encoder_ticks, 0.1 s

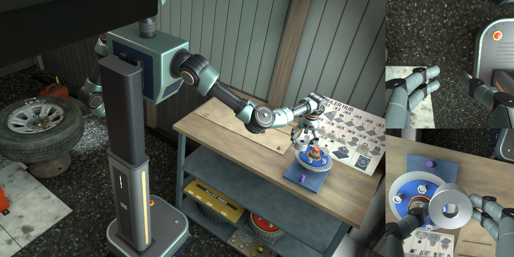R joints 17 59 67 56 -94 -125, 434 -644 1058, 1 0 -100, -25 97 0, 53, tips 0 -35 145, 12 35 147, -12 35 147. L joints -32 8 72 0 -41 89, 103 331 659, -2 12 -99, -8 -99 -12, 30, tips 0 24 145, 12 -23 147, -12 -23 147. Torso joints 886. Base. Camera -852 -888 2028, 64 45 -62, 61 -79 6
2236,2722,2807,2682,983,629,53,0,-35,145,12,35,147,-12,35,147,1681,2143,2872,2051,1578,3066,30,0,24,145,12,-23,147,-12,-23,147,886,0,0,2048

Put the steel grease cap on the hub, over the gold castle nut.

2259,2708,2782,2661,979,612,38,0,-18,141,12,21,145,-12,21,144,1683,2139,2875,2043,1571,3069,30,0,24,146,12,-23,147,-12,-23,147,886,22,-22,2047
